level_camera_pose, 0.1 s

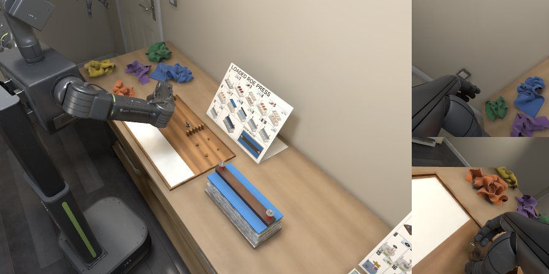R -273 1054 1247, 1 100 0, -70 0 71, 32, tips 12 17 105, 19 61 105, 5 62 105, -8 34 55, -18 33 50. L -516 630 1475, 15 98 13, -73 20 -66, 81, tips 13 10 103, 18 -89 104, 3 -90 105, -11 -90 102, -24 -88 86. Base. Camera 1082, 0 71 70, 100 0 0
R432764562501600500430500571032t500500500i500500500m500500500r500500500l500500500 L371657619515598513427520434081t500500500i500500500m500500500r500500500l500500500 B500500500

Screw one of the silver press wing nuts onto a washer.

R432765562501600500435500576032m500499500
